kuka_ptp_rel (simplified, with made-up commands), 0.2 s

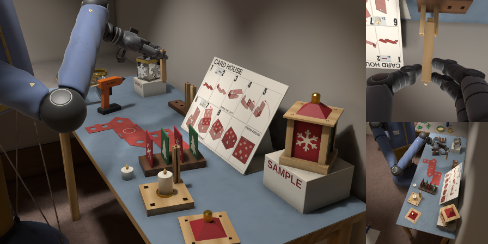R joints 70 1 -66 121 -80 -60 44, 607 371 274, 58 67 -47, -76 65 0, 13, tips 0 -19 176, 15 17 178, -15 17 178. Torso joints 611. Base. Camera 1301 -1001 644, -37 84 -39, 92 40 -1

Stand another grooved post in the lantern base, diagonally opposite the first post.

PTP_REL {A1 -0.22, A2 5.38, A3 1.51, A4 3.89, A5 0.13, A6 2.01, A7 -0.15}
GRIP(0.2)
